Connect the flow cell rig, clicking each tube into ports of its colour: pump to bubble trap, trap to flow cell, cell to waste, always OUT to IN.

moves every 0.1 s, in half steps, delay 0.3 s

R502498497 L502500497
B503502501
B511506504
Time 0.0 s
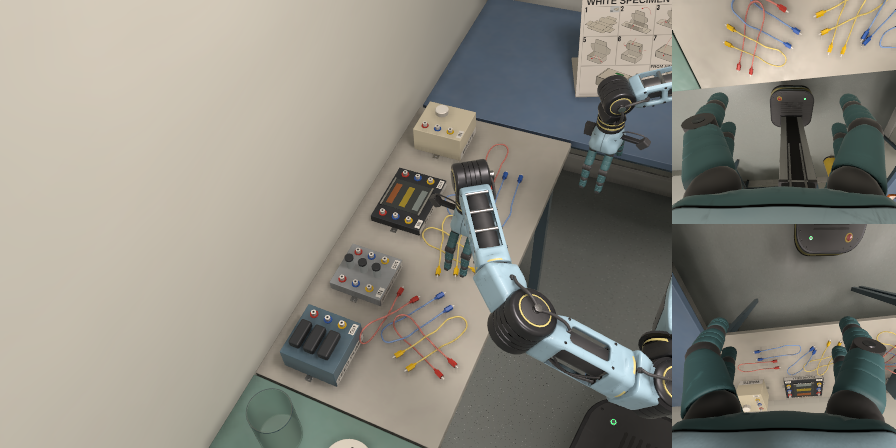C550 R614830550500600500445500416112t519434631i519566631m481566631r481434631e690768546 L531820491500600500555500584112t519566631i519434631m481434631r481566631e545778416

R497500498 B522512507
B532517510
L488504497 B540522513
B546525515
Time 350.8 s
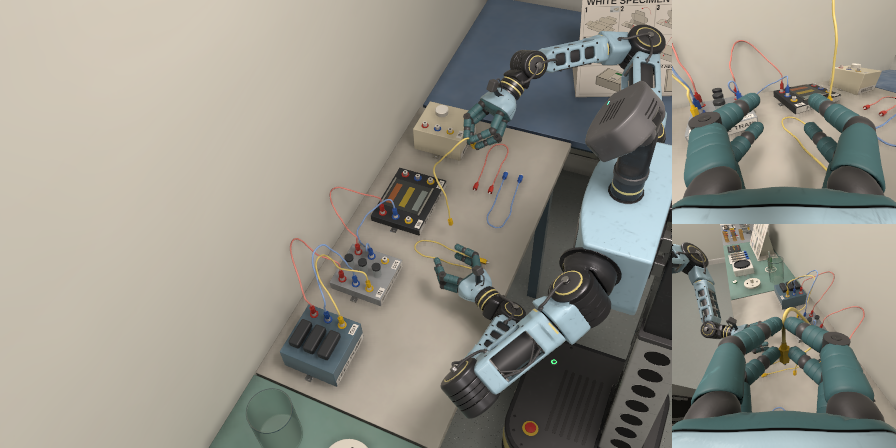C550 R540810562435543438431501572001t519491631i519508632m481512630r481488630e648802618 L521875522445500584584500555049t519533631i519467631m481468631r481532631e524837416

R502464497
R502468497
hold
hold
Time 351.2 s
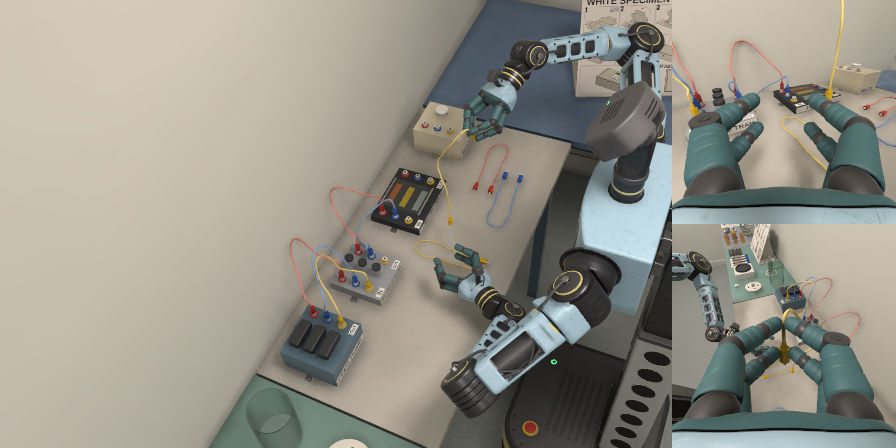C550 R540804563435543438431501572001t519491631i519508632m481512630r481488630e647800618 L521875522445500584584500555049t519533631i519467631m481468631r481532631e524837416

R501496498
hold
hold
hold
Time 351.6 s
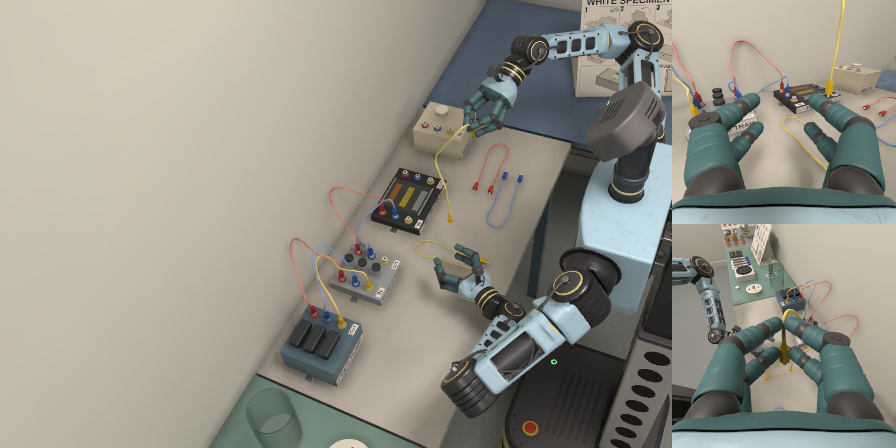C550 R540800562435543438431501572001t519491631i519508632m481512630r481488630e646799618 L521875522445500584584500555049t519533631i519467631m481468631r481532631e524837416

hold
hold
R500498496
L499500497
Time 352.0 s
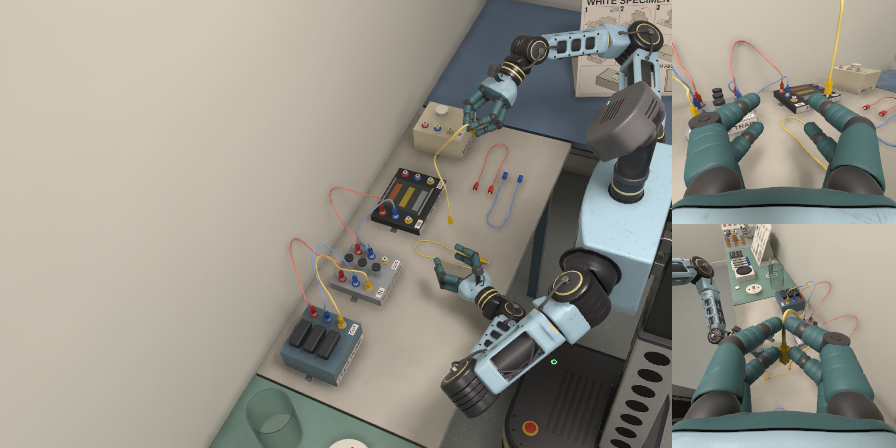C550 R540800562435543438431501572001t519491631i519508632m481512630r481488630e646799618 L521875522445500584584500555049t519533631i519467631m481468631r481532631e524837416

hold
hold
hold
hold
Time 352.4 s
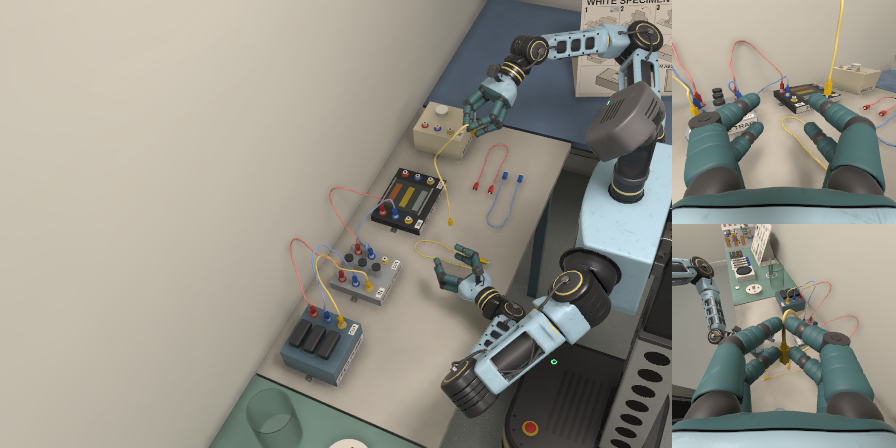C550 R540800562435543438431501572001t519491631i519508632m481512630r481488630e646799618 L521875522445500584584500555049t519533631i519467631m481468631r481532631e524837416

hold
hold
hold
hold
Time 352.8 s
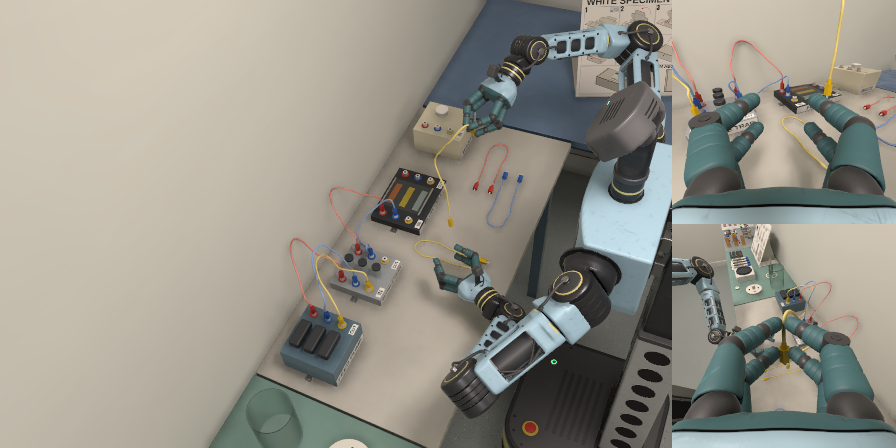C550 R540800562435543438431501572001t519491631i519508632m481512630r481488630e646799618 L521875522445500584584500555049t519533631i519467631m481468631r481532631e524837415

hold
hold
hold
hold
R496500495
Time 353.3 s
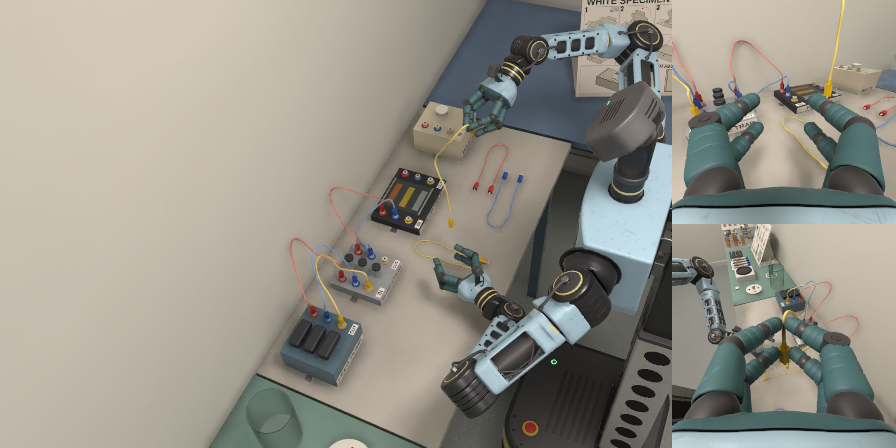C550 R540800562435543438431501572001t519491631i519508632m481512630r481488630e646799618 L521875522445500584584500555049t519533631i519467631m481468631r481532631e524837415

R489500491
R475500487e476478501
R462498481e464470501
R450498475e451464499
R441500470e440464497
R437498469e435464494
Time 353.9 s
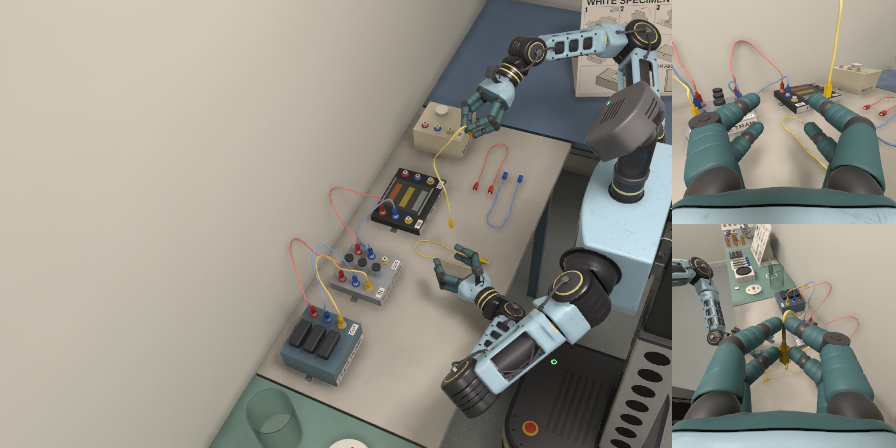C550 R538800561435543437431501572001t519491631i519508632m481512630r481488630e644797618 L521875522445500584584500555049t519533631i519467631m481468631r481532631e524837416

R436498471
R440500471
R448500474
R461500480 L503498499
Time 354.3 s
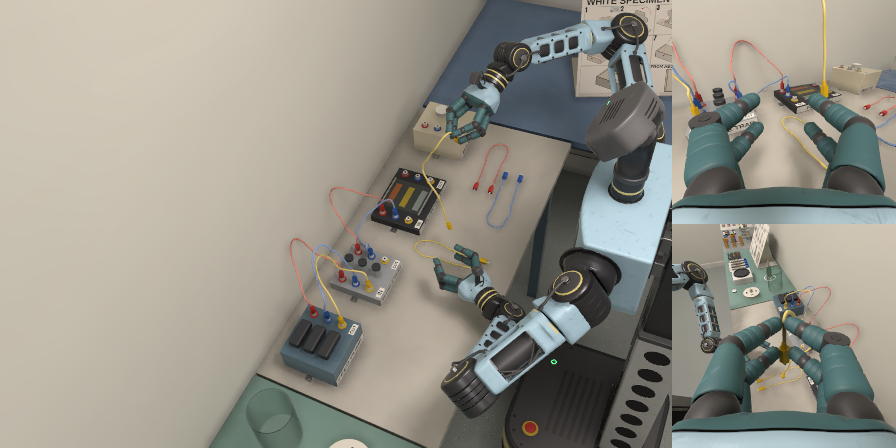C550 R528800557435543437431501572001t519491631i519508632m481512630r481488630e634791618 L521875522445500583583500555049t519533631i519467631m481468631r481532631e524837416

R474498486
R487498491
hold
hold
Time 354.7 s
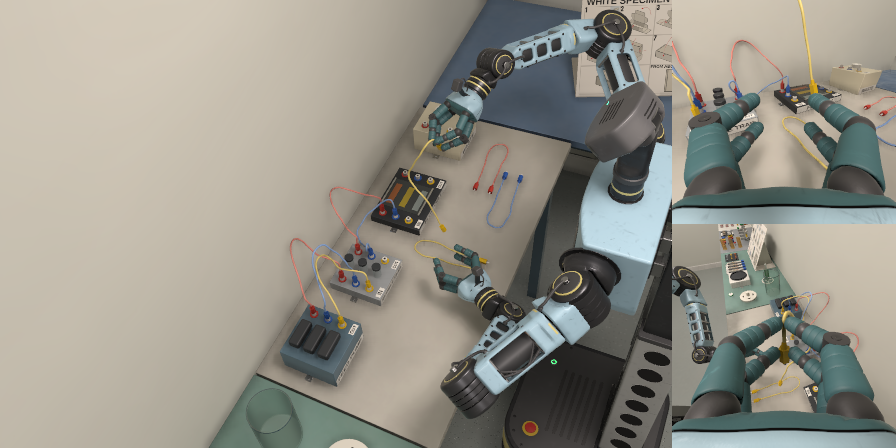C550 R518800553435543437431501572001t519491631i519508632m481512630r481488630e624787616 L521875522445500583583500555049t519533631i519467631m481468631r481532631e524837415

hold
hold
hold
hold
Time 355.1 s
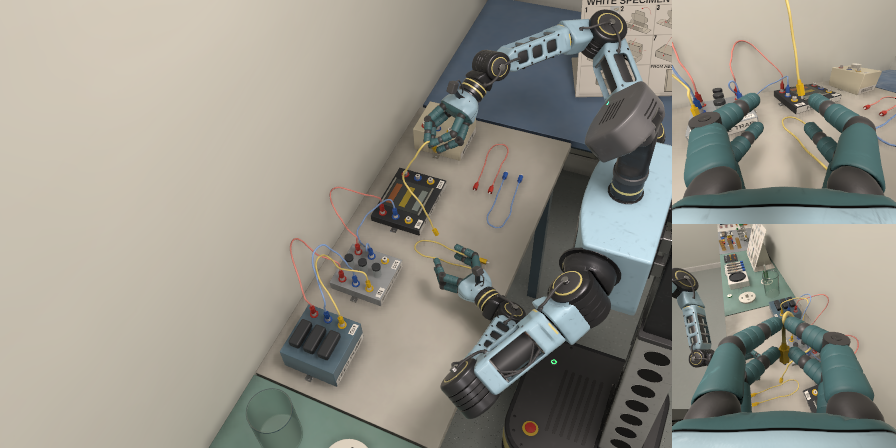C550 R516800552435543437431501572001t519491631i519508632m481512630r481488630e622786616 L521875522445500584584500555049t519533631i519467631m481468631r481532631e524837415

hold
hold
hold
hold
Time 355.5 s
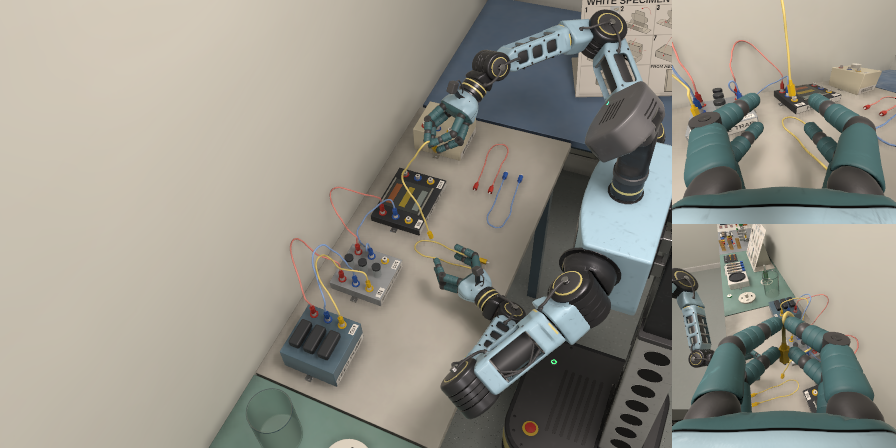C550 R516800552435543437431501572001t519491631i519508632m481512630r481488630e622786616 L521875522445500584584500555049t519533631i519467631m481468631r481532631e524837415

hold
hold
hold
hold
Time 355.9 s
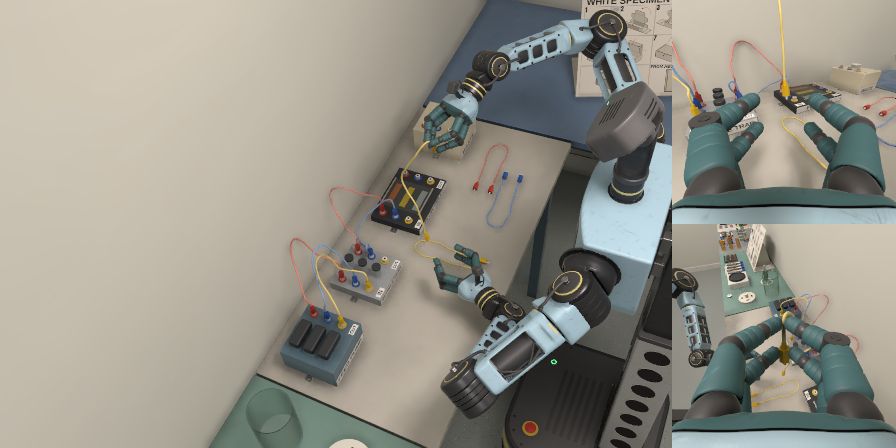C550 R516800552435543438431501572001t519491631i519508632m481512630r481488630e622786616 L521875522445500584584500555049t519533631i519467631m481468631r481532631e524837415

hold
hold
hold
hold
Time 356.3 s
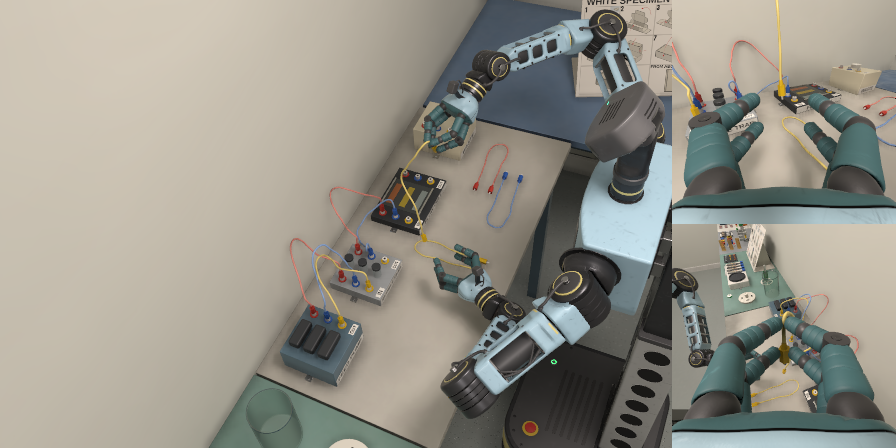C550 R516800552435543438431501572001t519491631i519508632m481512630r481488630e622786616 L521875522445500584584500555049t519533631i519467631m481468631r481532631e524837415

hold
hold
hold
hold
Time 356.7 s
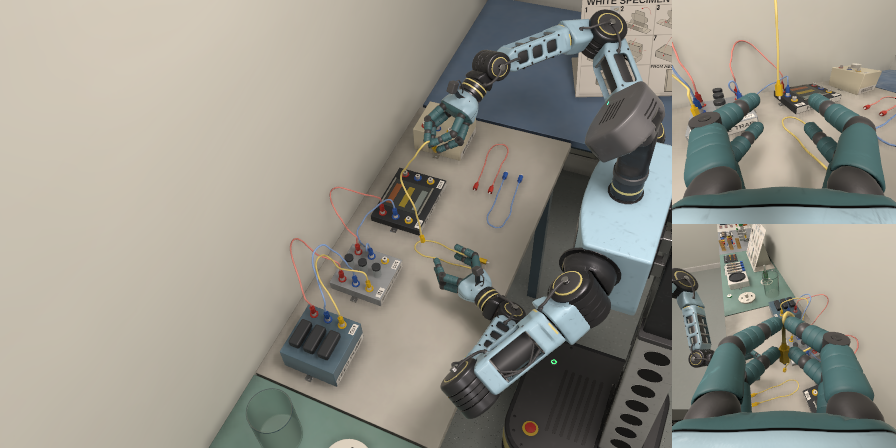C550 R516800552435543438431501572001t519491631i519508632m481512630r481488630e622786616 L521875522445500584584500555049t519533631i519467631m481468631r481532631e524837415

hold
hold
hold
hold
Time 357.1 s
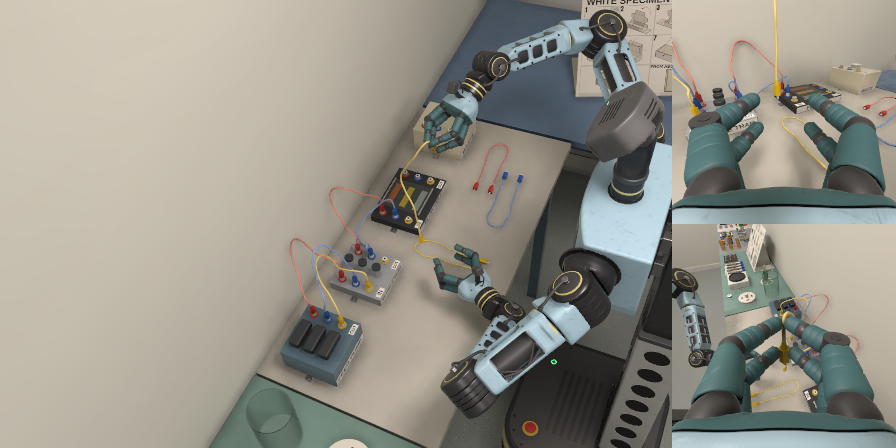C550 R516800552435543438431501572001t519491631i519508632m481512630r481488630e622786616 L521875522445500584584500555049t519533631i519467631m481468631r481532631e524837415

hold
hold
hold
L489496502501508498500t500489500i500511500m500511500r500489500
L476492508500518496500t500495499i500507499m500507499r500493499e490464489
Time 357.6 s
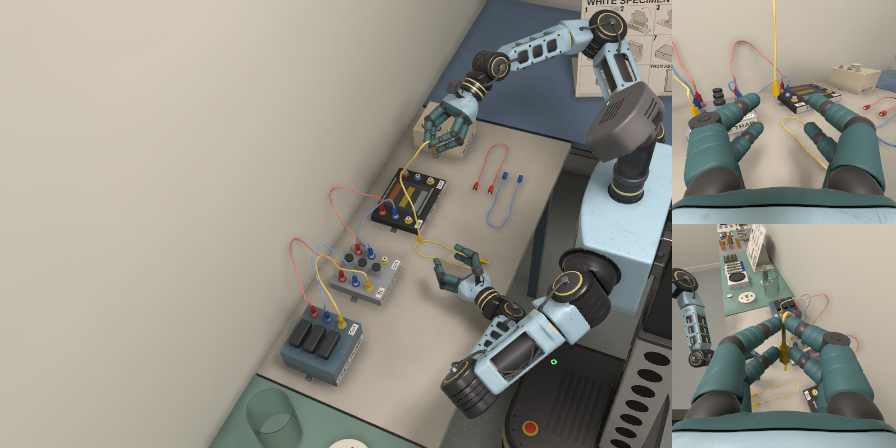C550 R516800552435543438431501572001t519491631i519508632m481512630r481488630e622786616 L521875522445500584584500555049t519533631i519467631m481468631r481532631e524837415

L462488511502528494500t500484495i500524493m500524492r500475492
L456486513503536492500t500495500i500505500m500505500r500495500
L458488514501538491500i500501501
L462490511501536491500t500495499i500509498m500509498r500491498
L466492509500532493500t500500501i500498501m500497501r500503501
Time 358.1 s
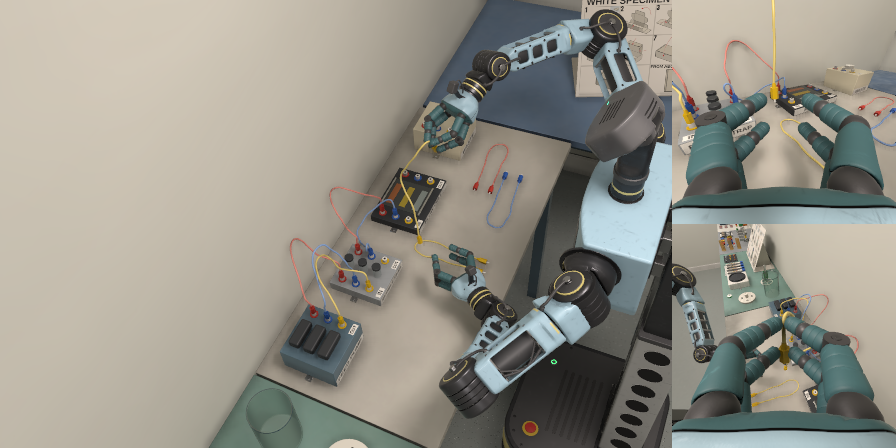C550 R516800552435543438431501572001t519491631i519508632m481512630r481488630e622786616 L518874523452501588588498548029t519523630i519478630m481479630r481521630e523833414

L469492508500530493500
L469492508499526494500
L469492508499524494500
L473494509500518496500t500501500
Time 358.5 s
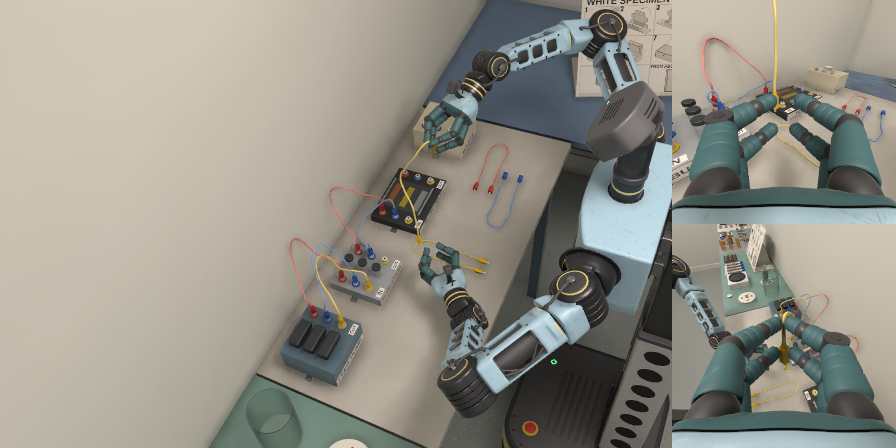C550 R516800552435543438431501572001t519491631i519508632m481512630r481488630e622786616 L511872526472501596596493528015t519517630i519486629m481486629r481514629e522827411

L481494507499514497500
hold
hold
hold
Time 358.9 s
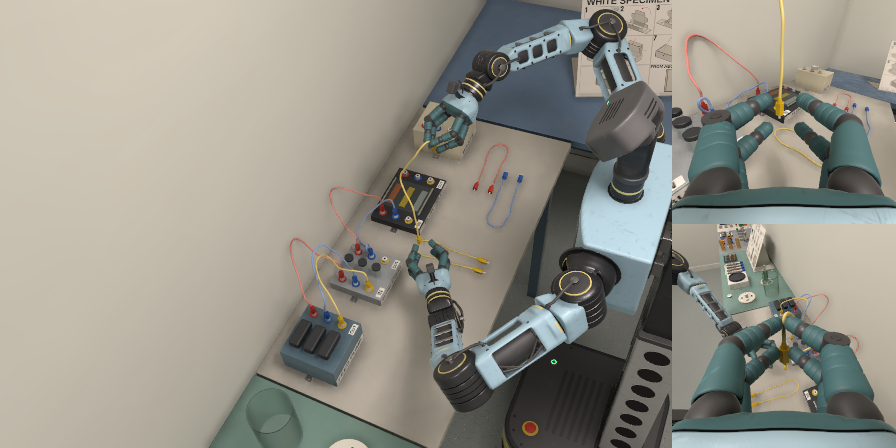C550 R516800552435543438431501572001t519491631i519508632m481512630r481488630e623786616 L506871528486502599599490514024t519520631i519480631m481479631r481520631e520823413

hold
hold
L503500507503494502500t500502499i500497500m500498500r500503500
L502500511507488504500t500502499
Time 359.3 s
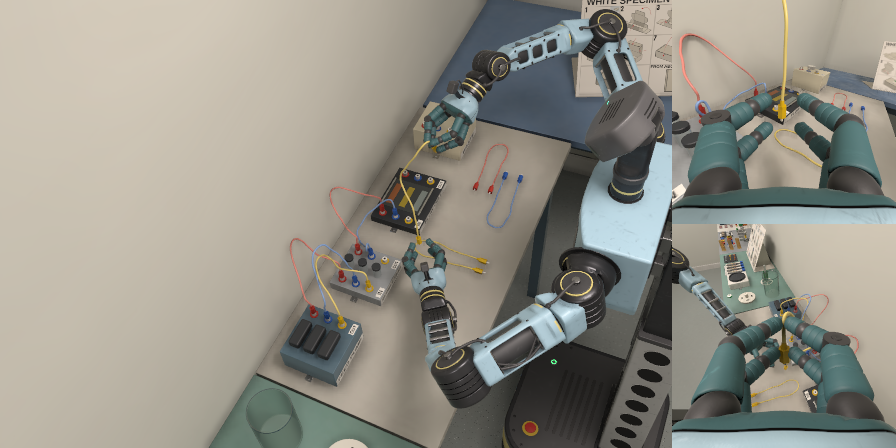C550 R516800552435543438431501572001t519491631i519508632m481512630r481488630e623786616 L505871528490502599599489511025t519521631i519480631m481479631r481520631e519822414

L504500517507484507500t500502500
L502500520507484507500
L500500526506488506500
L497500527502492504500
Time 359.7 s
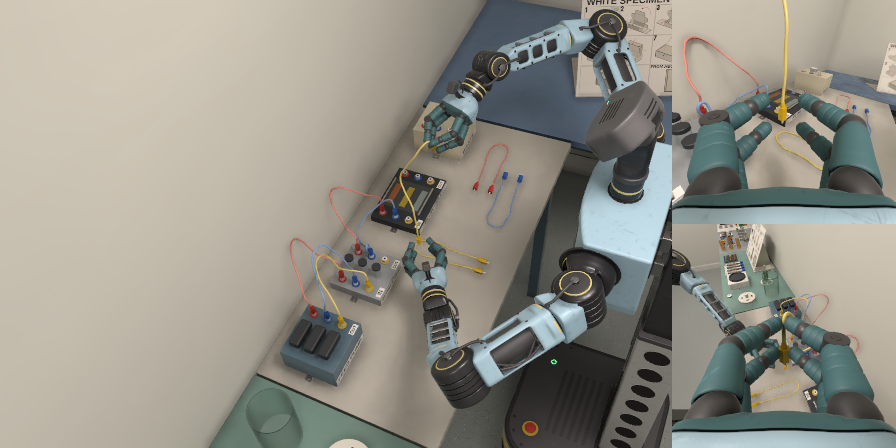C550 R516800552435543438431501572001t519491631i519508632m481512630r481488630e623786616 L505871529486500599599490514029t519523631i519478631m481478631r481523631e519823415

L498500525
L498498518
hold
hold
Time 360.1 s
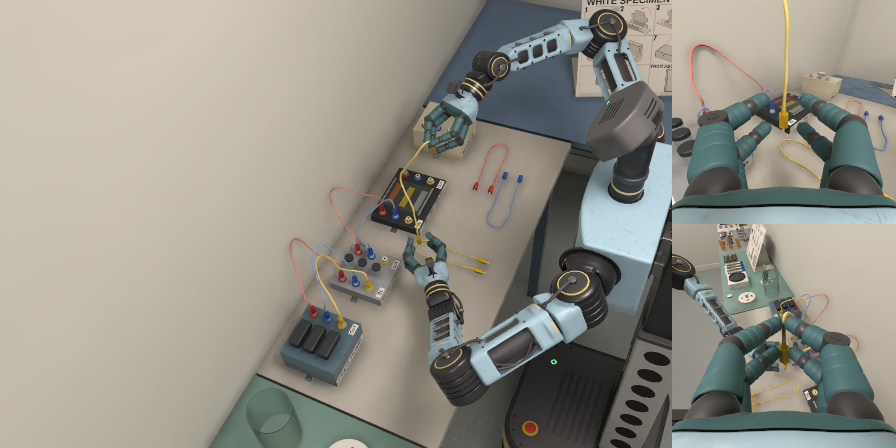C550 R516800552435543438431501572001t519491631i519508632m481512630r481488630e623786616 L504871534479497598598493520030t519523631i519477631m481477631r481523631e519827418

hold
L500500500500504500500
L500500500500508500500t500491497i500512496m500513496r500487496
L497500501500512500500t500497500i500502500m500502500r500497500
L499498502500512500500t500488496i500517494m500517494r500482494
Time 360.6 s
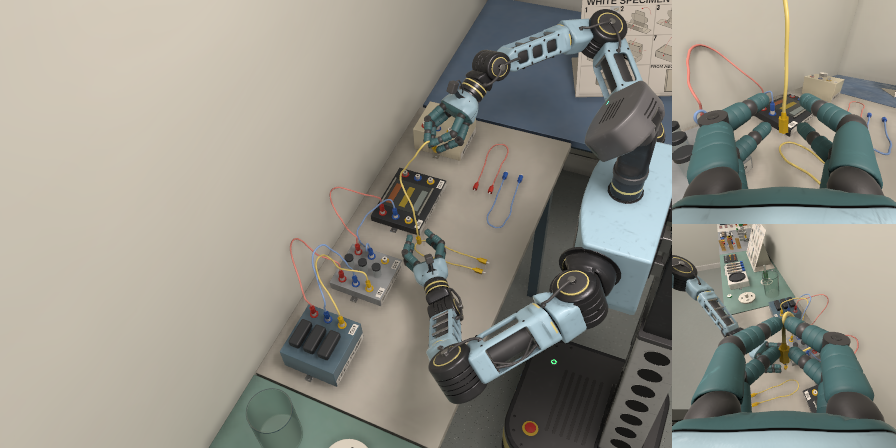C550 R516800552435543438431501572001t519491631i519508632m481512630r481488630e623786616 L504871535479497598598493521030t519523631i519477631m481477631r481523631e518828419

L497498508t500503502i500496502m500496502r500504502
L499498513i500495502
L500498514500502500500t500506502m500491503
L500498512
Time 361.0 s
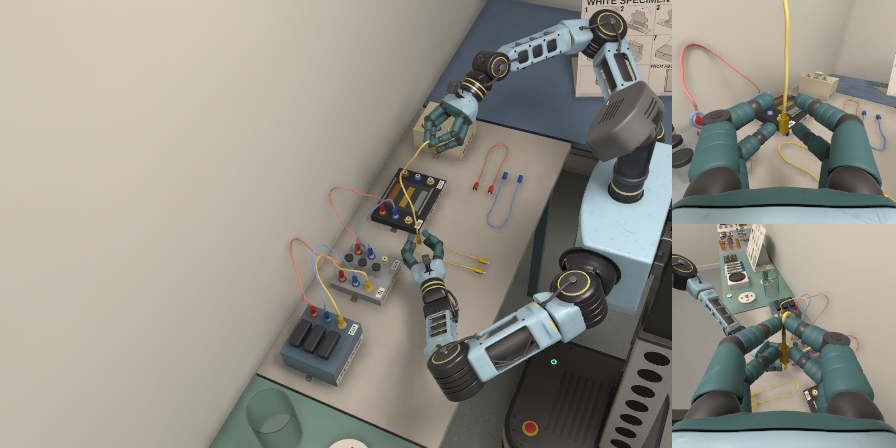C550 R516800552435543438431501572001t519491631i519508632m481512630r481488630e623786616 L504871536484497599599493515016t519517630i519484629m481485629r481515629e517827420

hold
hold
hold
Lt500495500i500504500m500505500r500494500
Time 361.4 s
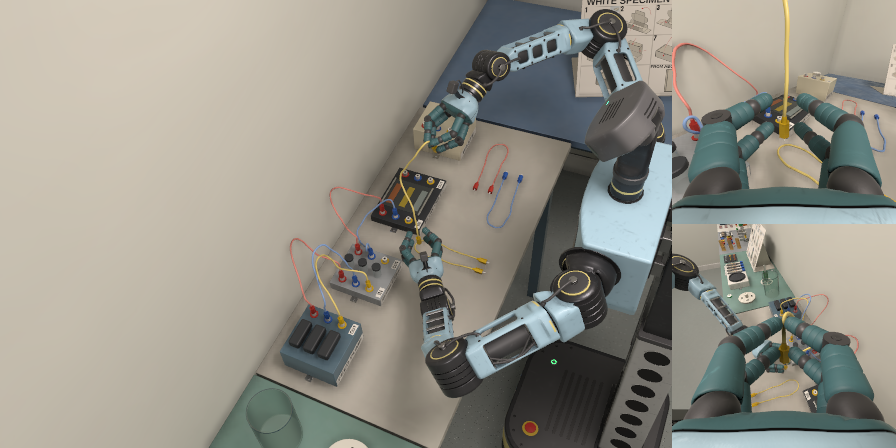C550 R516800552435543438431501572001t519491631i519508632m481512630r481488630e623786616 L503871538486497599599493514024t519521631i519480631m481481631r481520631e517827422

hold
Lt500495500i500504500m500505500r500494500
Lt500495500i500504500m500505500r500494500
Lt500495500i500504500m500505500r500494500
Lt500495500i500504500m500505500r500494500
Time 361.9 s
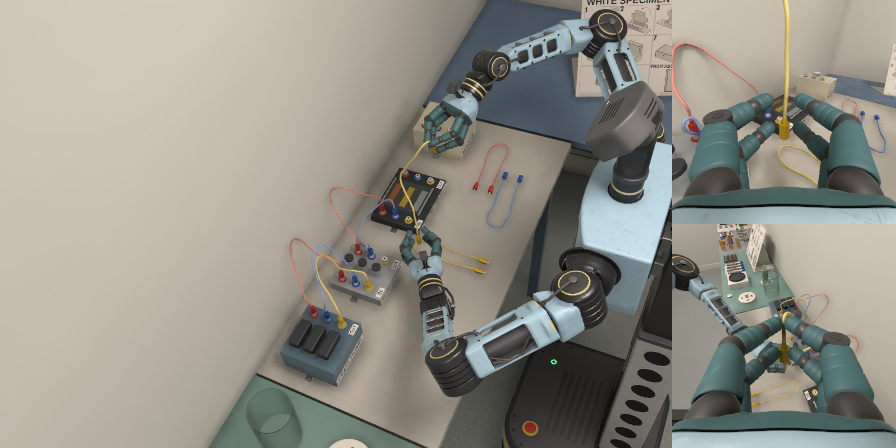C550 R516800552435543438431501572001t519491631i519508632m481512630r481488630e623786616 L503871538486497599599493513019t519517631i519482631m481483631r481517631e517827422

Lt500495500i500504500m500500499r500499499
Lt500495500i500504500m500500499r500500499
Lt500495500i500504500
Lt500495500i500504500
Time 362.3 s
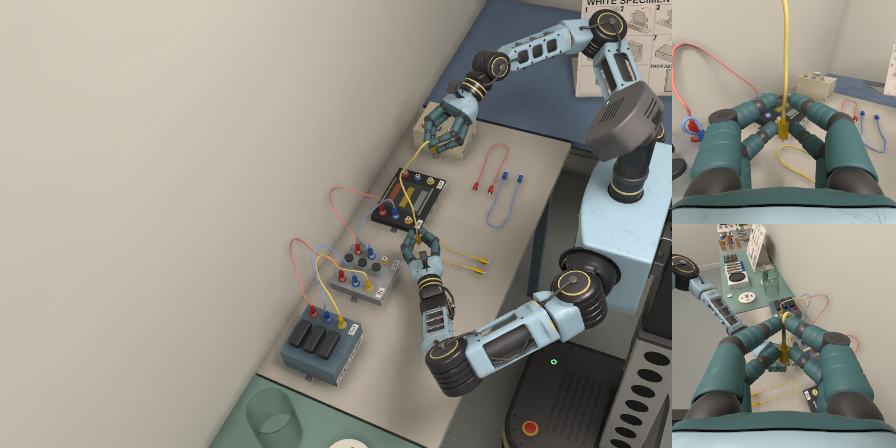C550 R516800552435543438431501572001t519491631i519508632m481512630r481488630e623786616 L503871538486497599599493513009t519511631i519487631m481486632r481512632e517827422

Lt500495500i500504500
Lt500494500i500505500
Li500506500
Li500507499
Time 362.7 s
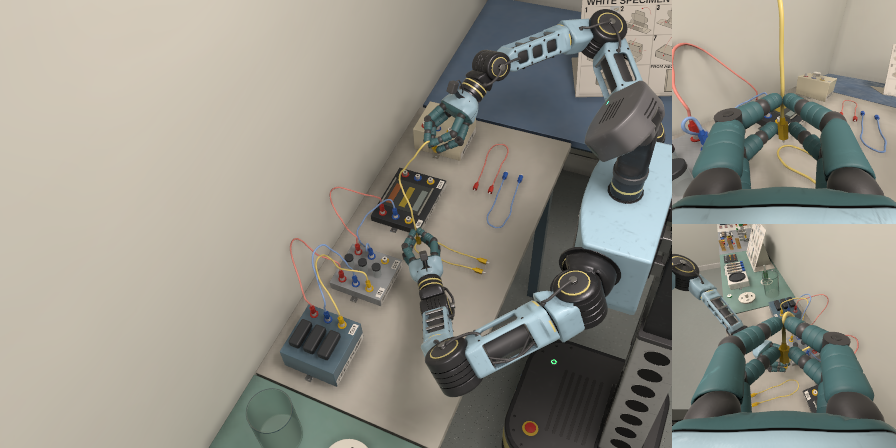C550 R516800552435543438431501572001t519491631i519508632m481512630r481488630e623786616 L503871538486497599599493513000t519506631i519490631m481486631r481513631e517827422

Li500509498
Lt500491495i500513494m500508497r500491497
Lt500478487i500531481m500526486r500473485
Lt500469477i500543464m500540472r500460470
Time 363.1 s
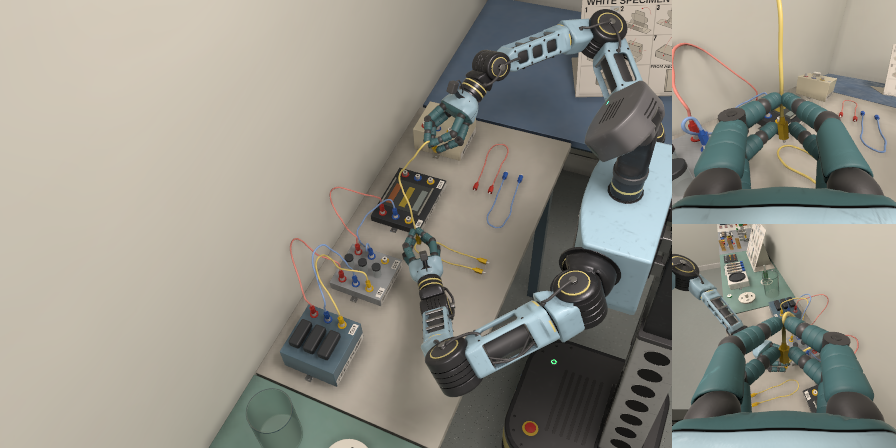C550 R516800552435543438431501572001t519491631i519508632m481512630r481488630e623786616 L503871538486497599599493513000t518504633i519490633m481486631r481513631e517827422

Lt500466473i500546457m500543466r500458464
hold
hold
Lr500459465
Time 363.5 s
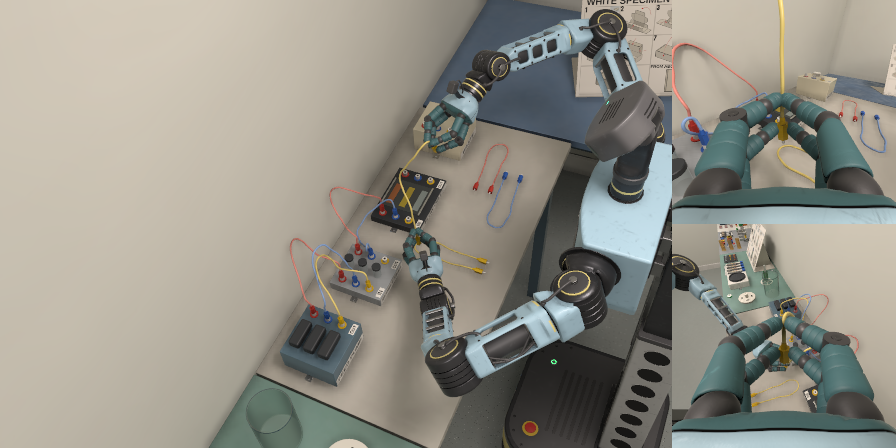C550 R516800552435543438431501572001t519491631i519508632m481512630r481488630e623786616 L503871538486497599599493513000t518502632i519492632m481488630r481510630e517827422

hold
R503506502501500503500t500519490i500471482m500477488r500523488 L500496500499498497500
R506530509498498506500t500528481i500459467m500464474r500535475 L491494504500494488500
R510560518495498511500t500532477i500455459m500460467r500540468 L480490509502488478500
R512592529489500514500 L468486513506480468500
R514614537483506515500 L463486514509472463500e500512512
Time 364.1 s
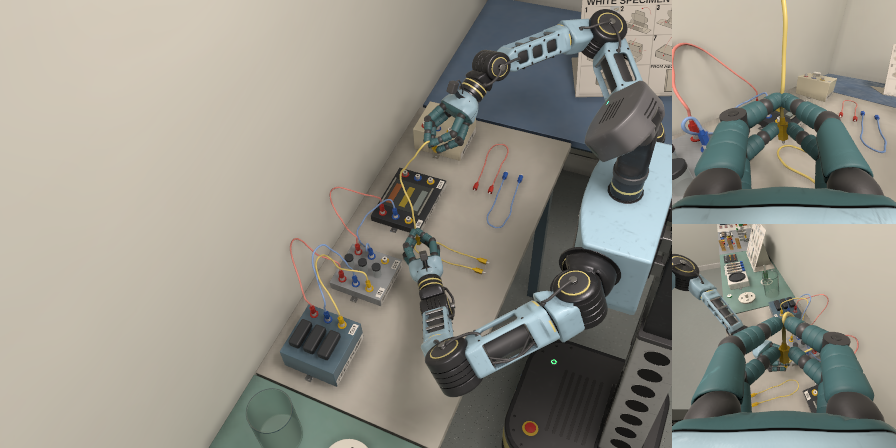C550 R516800552435543438431500572001t519491631i519508632m481512630r481489630e623786616 L503871538486497599599493514000t518502631i519493632m481488630r481509630e517827422

R516626541478520517500 L459490509515462462500e500520514
R517626540475534517500 L460498503519454467500
R515616536474548514500 L464504496521448478500
R512604529475556510500 L471508493519444489500
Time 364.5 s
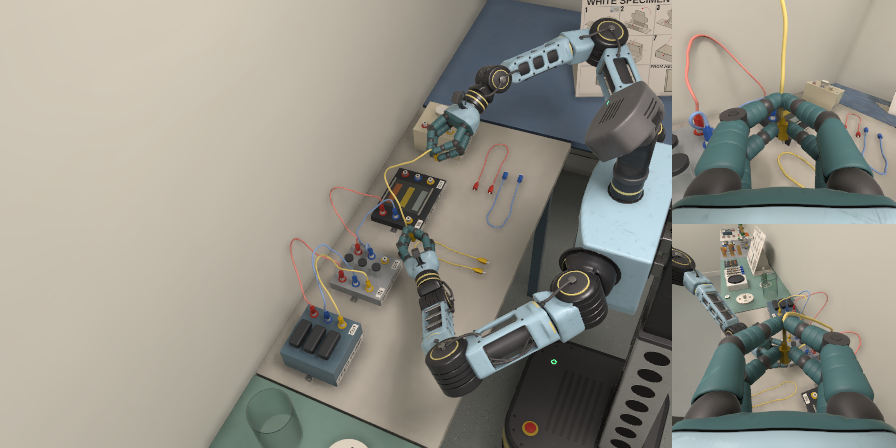C550 R518813556432534435431499573000t519492631i519507631m481511630r481490629e627797619 L498869540476497597595477523000t518502631i519493632m481488630r481509630e517828423

R508590524474558507500e510538499 L478512490513440499500e506538528
R503582521475558506500 L482514491506438506500e512554555
R497578519476558504500 L485514493500438512500e514556564
R493574519477558502500 L489514495492436516500e519556571
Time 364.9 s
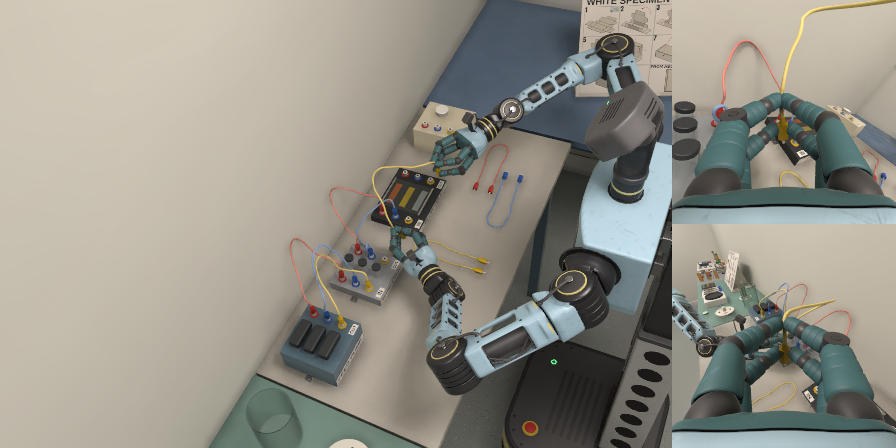C550 R519831562418520447447505584000t519492631i519507631m481511630r481490629e635809620 L492869541453493588582460540000t518502631i519493632m481488630r481509630e517834427

R486572515481558504500 L489512495484436521500e519550578
R477574514487558509500i500456460 L488512497474436522500
R463580510497560512500 L484514499463440524500
R451584507510556514500 L481516500455448521500
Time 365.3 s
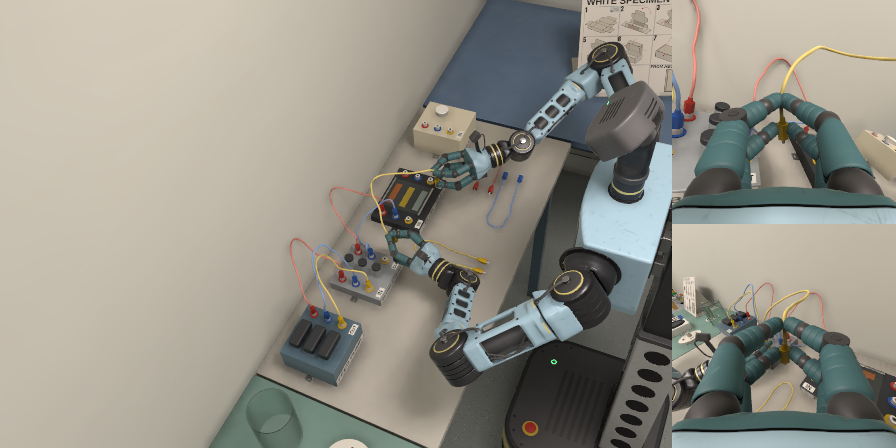C550 R519847567403511478481519596000t519492631i519507631m481511630r481490629e631816620 L487871539424488564563462568000t518502631i519493632m481488630r481509630e519843436

R439586499528544508500 L481522500455468511500
R438580496539530501500 L485524498463484502500
R451556495538518496500 L492518497478496498500
R467532496528510494500 L497512498
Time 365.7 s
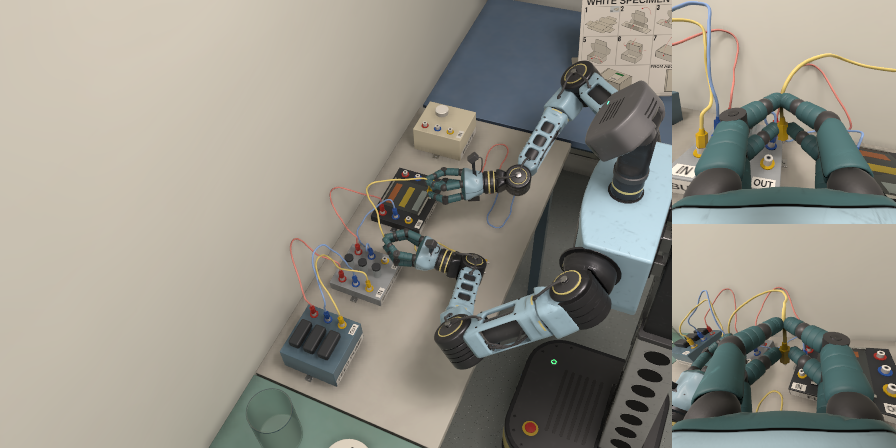C550 R513860571401505511512522597000t519492631i519507631m481511630r481490629e615827616 L484873539408486537539484591000t519502631i519493632m481488630r481509630e523849450

R485514498 L501504498
R494504498
hold
hold
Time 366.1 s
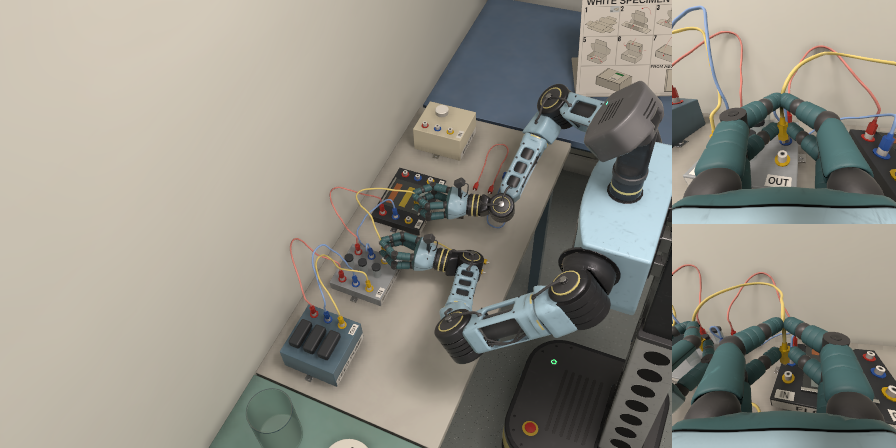C550 R504872571403501526526502597000t519492631i519507631m481511630r481490629e602835608 L482877538406491533533500594000t519502631i519493632m481488630r481509630e523849452

hold
hold
L497490501500484500500
R500498500 L494482501500472500500
R500498500 L496490502500472500500
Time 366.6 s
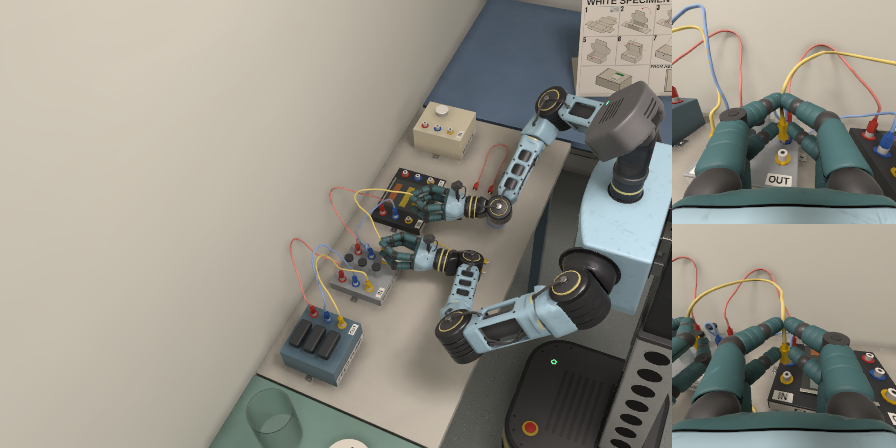C550 R504872571404502526526500596000t519492631i519507631m481511630r481490629e600835607 L482877538406491533533500594000t519502631i519493632m481488630r481509630e523849452

R500498500 L499506502498482499500
hold
hold
hold
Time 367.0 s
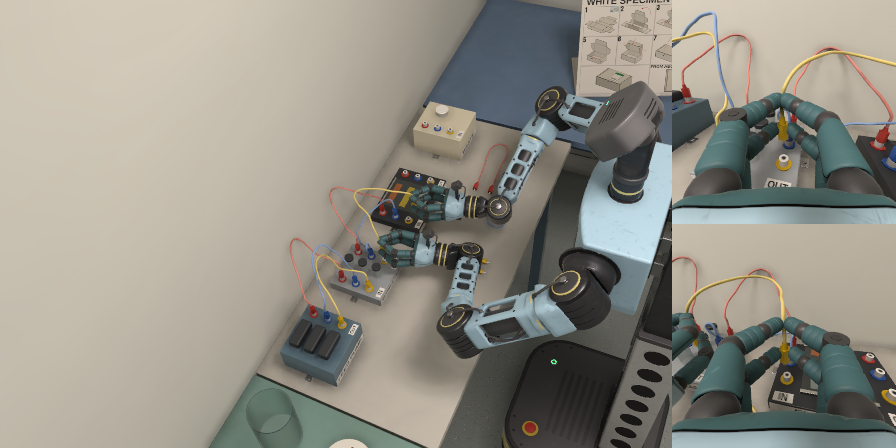C550 R503872571404502526526500596000t519492631i519507631m481511630r481490629e600835607 L481876539403491522522500597000t519502631i519493632m481488630r481509630e525851457

hold
L503500499
hold
L503504499502500501500
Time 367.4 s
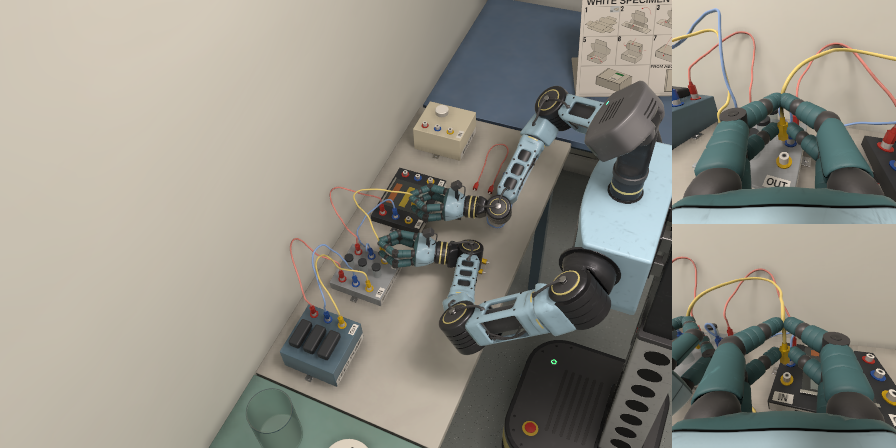C550 R503872571404502526526500596000t519492631i519507631m481511630r481490629e600835607 L481877539402492519519500598000t519502631i519493632m481488630r481509630e526852458

L504512498
L504518498
L502520497
L501518498
L501516498
L503512499
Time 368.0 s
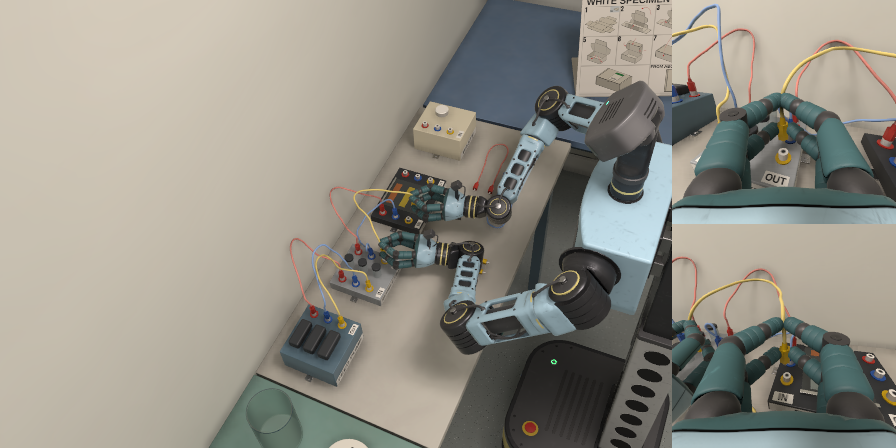C550 R503872571404502526526500596000t519492631i519507631m481511630r481490629e600835607 L481879539402491519519500598000t519502631i519493632m481488630r481509630e527852459

L503510499
L503506499499500497500
L504504500498502492500
L506504502499502487500
